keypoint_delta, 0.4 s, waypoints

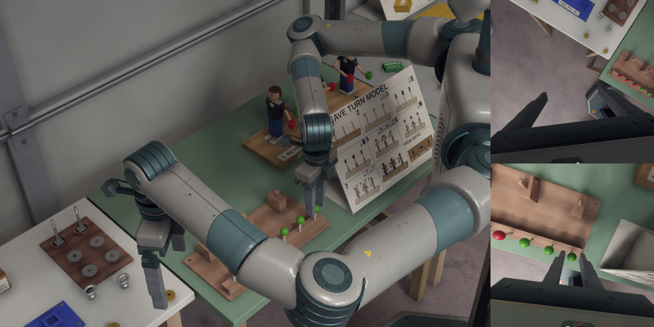R 125 1277 1312, 0 100 1, 61 -1 79, 36. L -186 977 841, 0 100 0, 17 0 99, 128. Base. Camera 1357, -3 65 76, 100 5 0

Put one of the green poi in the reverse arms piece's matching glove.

R501504500513500519483500481 L500500500500500500500500500 B500500500
